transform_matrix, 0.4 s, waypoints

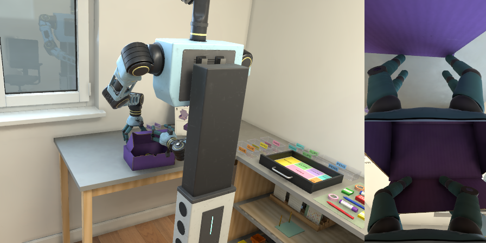R 353 -34 975, 99 -5 9, 5 100 0, 51, tips 18 -33 131, 19 34 131, -19 34 131, -19 -34 131. L 495 35 882, -1 0 -100, 4 100 0, 76, tips 18 47 131, 19 -46 131, -19 -45 131, -19 45 131. Base. Camera -946 712 1542, 78 -53 -32, -53 -84 9
right matrix: 0.093 0.046 0.995 0.353 -0.008 0.999 -0.045 -0.034 -0.996 -0.004 0.094 0.975; gripper: 0.051; thumb: 0.018 -0.033 0.131; index: 0.019 0.034 0.131; middle: -0.019 0.034 0.131; ring: -0.019 -0.034 0.131
left matrix: -0.999 0.040 -0.007 0.495 0.040 0.999 0.001 0.035 0.007 0.001 -1.000 0.882; gripper: 0.076; thumb: 0.018 0.047 0.131; index: 0.019 -0.046 0.131; middle: -0.019 -0.045 0.131; ring: -0.019 0.045 0.131
base: 0.000 0.000 0.000

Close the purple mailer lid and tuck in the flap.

right matrix: -0.496 0.038 0.867 0.327 0.020 0.999 -0.032 -0.024 -0.868 0.002 -0.497 0.990; thumb: 0.018 -0.034 0.131; middle: -0.019 0.034 0.132; ring: -0.019 -0.035 0.132
left matrix: -0.999 0.037 -0.004 0.495 0.037 0.999 -0.002 0.035 0.004 -0.003 -1.000 0.881; gripper: 0.074; thumb: 0.019 0.043 0.131
